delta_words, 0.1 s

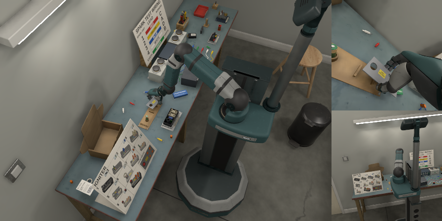R -81 1567 1173, 3 100 4, -81 0 58, 51, tips 15 13 124, 21 79 125, 4 79 125. Base. Camera 1614, 0 82 57, 100 0 0

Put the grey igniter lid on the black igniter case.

R near 1 tipaway 0 close 15t502514499i500491499m500495499 B462500497
